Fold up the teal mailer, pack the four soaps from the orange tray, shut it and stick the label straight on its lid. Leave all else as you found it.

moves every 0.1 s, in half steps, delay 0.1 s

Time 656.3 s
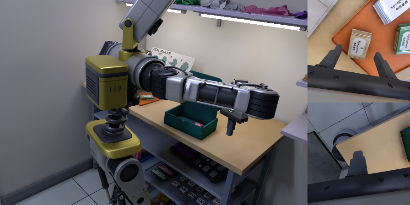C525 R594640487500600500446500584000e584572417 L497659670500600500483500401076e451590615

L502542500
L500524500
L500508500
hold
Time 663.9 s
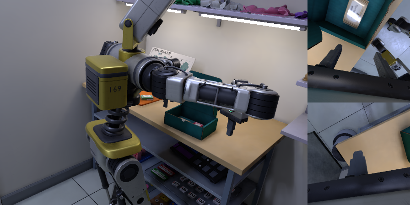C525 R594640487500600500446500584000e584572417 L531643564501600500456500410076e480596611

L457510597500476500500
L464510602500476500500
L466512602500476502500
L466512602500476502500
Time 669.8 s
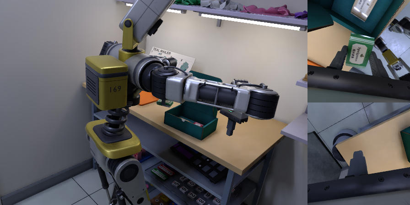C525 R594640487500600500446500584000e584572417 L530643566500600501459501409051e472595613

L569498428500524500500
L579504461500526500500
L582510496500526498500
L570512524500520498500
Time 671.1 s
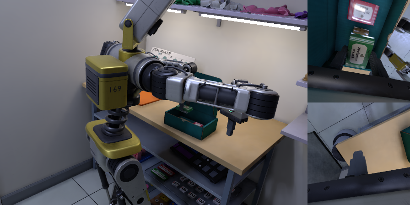C525 R594640487500600500446500584000e584572417 L554647560500600500436500423051e496597602

L500564502
L500554500
L498540500500500500513
L500520500
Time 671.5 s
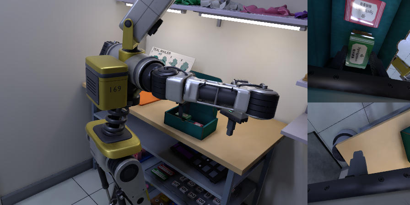C525 R594640487500600500446500584000e584572417 L554659560500600500436500423051e495602601

hold
hold
hold
hold
L500474500
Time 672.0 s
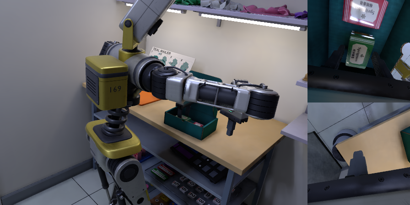C525 R594640487500600500446500584000e584572417 L554662560500600500436500423064e495603601

L496446499500500500504
L483424494
L462422487500502500507
L432440491
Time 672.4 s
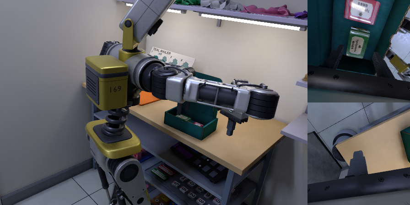C525 R594640487500600500446500584000e584572417 L552650559500600500436500423075e495599602

L410466505500502500500
L408486533500504502500
L416496560500504502500
L431502580500504502500
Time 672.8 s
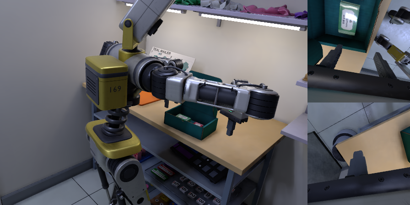C525 R594640487500600500446500584000e584572417 L534643562501600500434501425075e483596609

L446504592500504500500
L468506601498504500500
L485510607
L495510610500504502500
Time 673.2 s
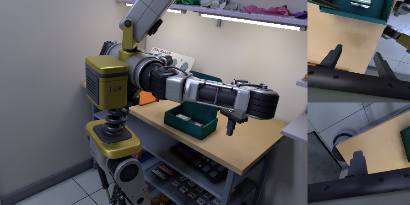C525 R594640487500600500446500584000e584572417 L524644582500600499432500427075e462591615

L499510609
L499510609502504500500
L499510609
L499510609500504500500
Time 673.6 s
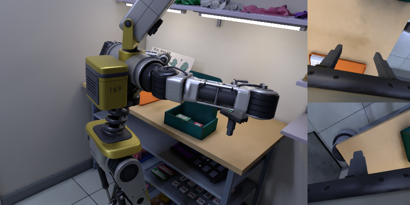C525 R594640487500600500446500584000e584572417 L523646606500600500430500429075e453588616

L501510609500504500500
L501510609502504500500
L501510609502504500500
L501510607502504500500
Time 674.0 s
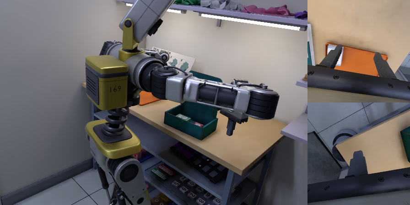C525 R594640487500600500446500584000e584572417 L523648629500600500428500430075e452588616

L501510605502504500500
L500508589
L501506566500502500500
L501502536
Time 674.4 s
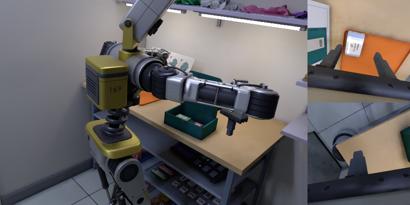C525 R594640487500600500446500584000e584572417 L523650649500600500427500432075e459589616

L502500512
hold
hold
L500522498
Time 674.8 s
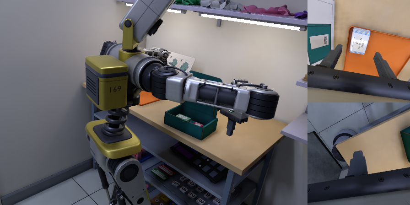C525 R594640487500600500446500584000e584572417 L523650652500600500427500432075e462589616

L500544498502498500500
L500556498
L500556498500498500500
L500552498
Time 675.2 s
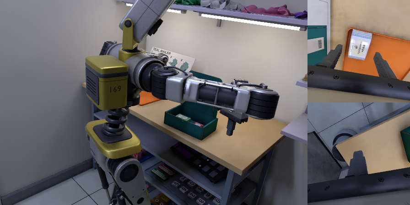C525 R594640487500600500446500584000e584572417 L523659652500600500427500431075e462591615

L500544498
L500526500
hold
hold
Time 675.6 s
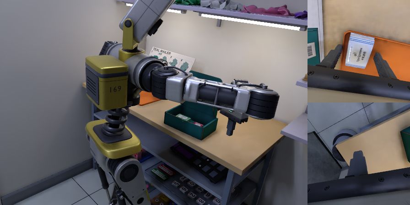C525 R594640487500600500446500584000e584572417 L523667652500600500428500431075e464595614

L500498500500500500494
hold
L500498500500500500494
hold
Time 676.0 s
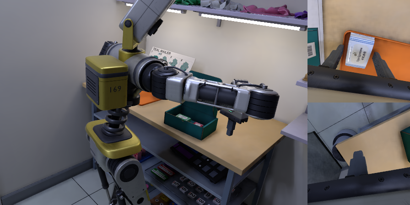C525 R594640487500600500446500584000e584572417 L523666652500600500428500431063e464595614

L500500500500500500494
hold
L500500500500500500494
hold
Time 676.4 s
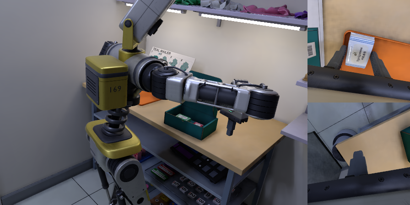C525 R594640487500600500446500584000e584572417 L523666652500600500428500431052e464595614

L500500500500500500494
hold
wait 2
L500474500e497482506
L501448496
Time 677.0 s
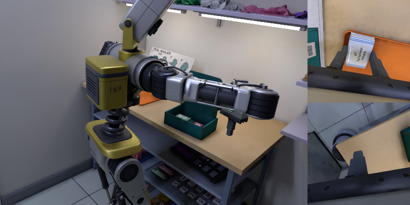C525 R594640487500600500446500584000e584572417 L523666652500600500428500431051e464595614

L501430476500506498500
L501432447500516500500
L501452421500524500500
L504476402500530500500
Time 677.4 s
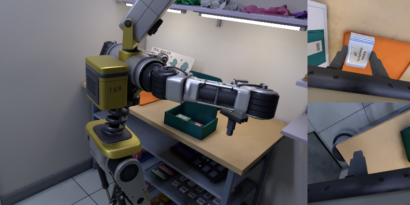C525 R594640487500600500446500584000e584572417 L523654647500600501424501435051e458589616

L503488393498532500500
L503490391498532500500
L503490391498532500500
L503490391498532502500
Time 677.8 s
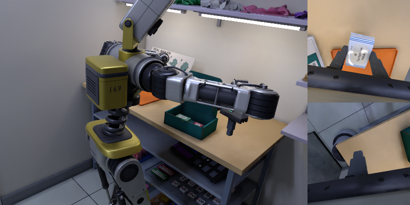C525 R594640487500600500446500584000e584572417 L524650625501600501411501454051e452588616

L503490393498532502500
L503490393498532500500
L503490393500532500500
L503488393500532500500
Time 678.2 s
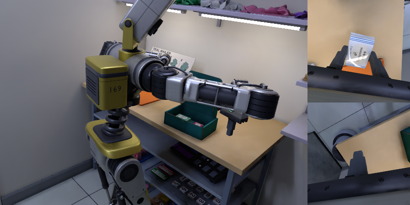C525 R594640487500600500446500584000e584572417 L525647602500600500403500476051e454589616

L503488393498532500500
L503488395498530500500
L503488395500532500500e563510491
L507488394500532500500e575510487
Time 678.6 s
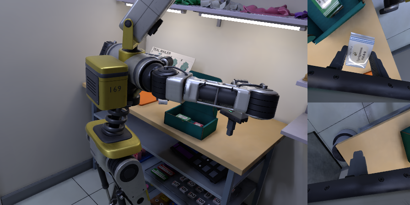C525 R594640487500600500446500584000e584572417 L525645579500600500400500499051e463591615

L522492400498534500500
L544494409498536500500
L571498429500534500500
L590500449500534500500
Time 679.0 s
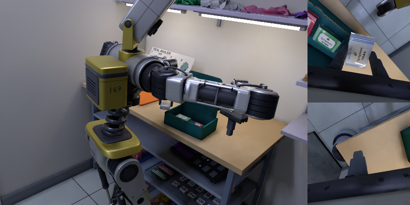C525 R594640487500600500446500584000e584573417 L530643558500600500403500524051e481594611

L600504466500532500500
L604504475500532498500
L607504485500532498500
L604504489500532498500
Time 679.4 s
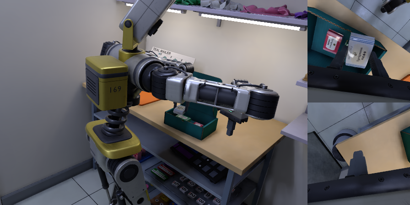C525 R594640487500600500446500584000e584573417 L550644550500600500411499547051e500594601

L590504493500526498500
L568504496500520498500
L538502501
hold
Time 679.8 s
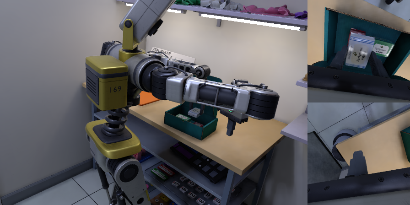C525 R594640487500600500446500584000e584573417 L569645548500600500422500563051e512592591

L502500502500500500500
hold
hold
L498520500
